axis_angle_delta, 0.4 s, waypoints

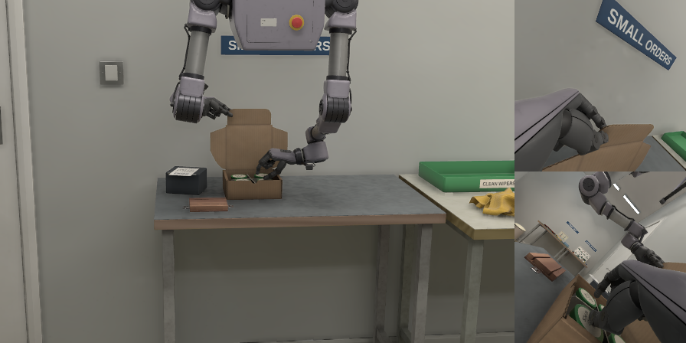R 237 1 85, 15 64 -75, -2 76 65, 11, tips 15 29 124, 22 66 125, 5 44 74, -11 40 66, -27 38 59. L 378 108 291, -1 -87 -50, -99 8 -12, 0, tips 15 -40 124, 21 -52 125, 5 -45 63, -12 -42 56, -27 -39 52. Base. Camera -2296 384 671, 97 -14 -22, -14 -99 1

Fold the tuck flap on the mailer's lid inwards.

right position: -0.1 -0.1 -0.5; rotation: -0.97 0.25 -0.04 0.3; gripper: 3.7; thumb: -0.2 -2.6 0.2; index: 0.0 0.0 0.0; middle: 0.0 -0.1 0.0; ring: 0.0 -0.1 -0.1; little: 0.0 0.0 0.0
left position: -1.1 0.0 -0.4; rotation: -0.01 -0.86 -0.51 16.9; gripper: 0.0; thumb: 0.6 -3.7 -2.2; index: -0.3 3.5 -2.5; middle: 0.0 0.0 0.0; ring: 0.0 0.0 0.0; little: 0.0 -0.1 -0.1
